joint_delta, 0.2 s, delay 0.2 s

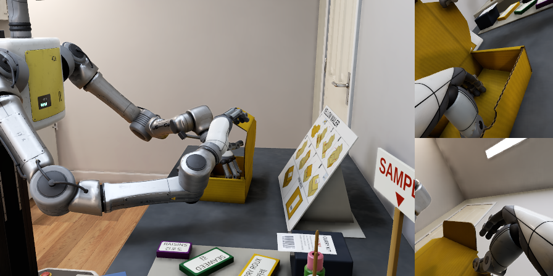R joints 35 30 -28 70 -17 45 54, 745 -111 989, 56 80 -23, -4 30 95, 47, tips 13 19 134, 25 80 135, 7 83 135, -11 83 132. L joints 41 20 -42 94 33 -71 17, 680 20 778, 1 0 -100, -78 63 -1, 77, tips 11 -5 134, 24 -98 135, 6 -98 135, -12 -100 132. Torso joints 671. Base. Camera 796 -1255 1275, -12 96 -26, 99 12 -1

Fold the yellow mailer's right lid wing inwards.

R480560500511537482598501t500500500i500503501m500500500r500500500 L494499498492501509496502t499501500i500500500m500500501r500500500 B500500500
